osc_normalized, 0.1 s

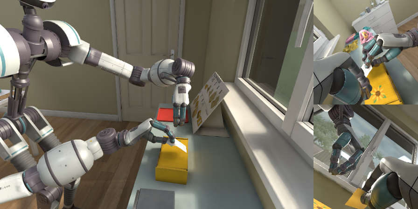R 746 -61 934, 92 10 -38, 38 5 93, 0, tips 22 52 152, 30 66 154, 5 66 154. L 758 48 956, 1 -7 -100, -24 97 -7, 0, tips 21 -53 152, 31 -64 155, 6 -61 153. Base. Camera 858 -682 1346, -24 89 -39, 96 27 1

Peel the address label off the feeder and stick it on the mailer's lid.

[-0.007, -0.002, -0.047, 0.000, 0.000, 0.000, 1.00, 0.000, 0.000, 0.000, 0.000, 0.000, 0.000, 0.000, 0.000, 0.000, 0.055, -0.108, -0.028, -0.003, 0.002, 0.010, 1.00, 0.000, 0.000, 0.000, 0.000, 0.000, 0.000, 0.000, 0.000, 0.000, 0.000, 0.000, 0.000]
